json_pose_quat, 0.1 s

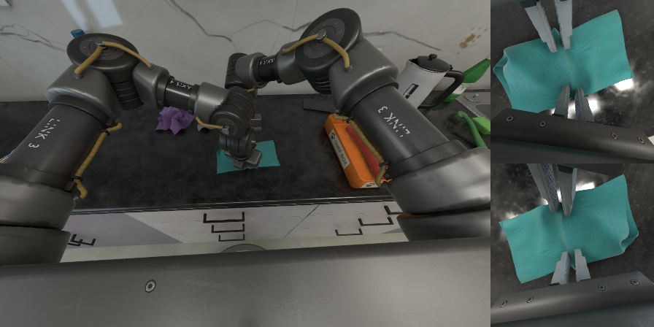R 546 -30 16, -29 0 -96, 0 100 0, 12. L 455 -28 17, 27 -14 -95, -47 -88 0, 13. Base. Head -3 56. Camera 119 -4 519, 56 -3 -83, -5 -100 0
{"right": {"position": [0.546, -0.030, 0.016], "rotation": [0.148, -0.003, -0.989, 0.001], "gripper": 0.012}, "left": {"position": [0.455, -0.028, 0.017], "rotation": [0.036, 0.959, -0.237, 0.148], "gripper": 0.013}, "base": [0.000, 0.000, 0.000], "head": [-0.054, 0.979]}

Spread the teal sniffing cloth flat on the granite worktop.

{"right": {"position": [0.547, -0.029, 0.012], "rotation": [0.147, -0.001, -0.989, 0.002], "gripper": 0.009}, "left": {"position": [0.455, -0.028, 0.012], "rotation": [0.037, 0.960, -0.240, 0.143], "gripper": 0.010}}
